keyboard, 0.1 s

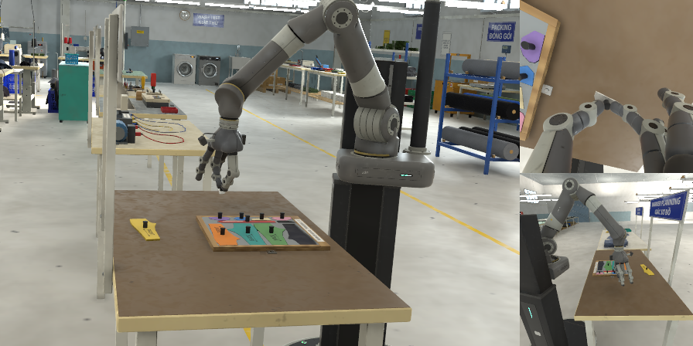R -89 440 2137, -5 100 6, -57 -8 81, 9, tips 0 -16 176, 30 95 176, 0 16 178, -30 97 176. Base. Camera 524, 1 19 98, 100 -6 0

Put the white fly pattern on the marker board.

> d18 s16 q9 x9
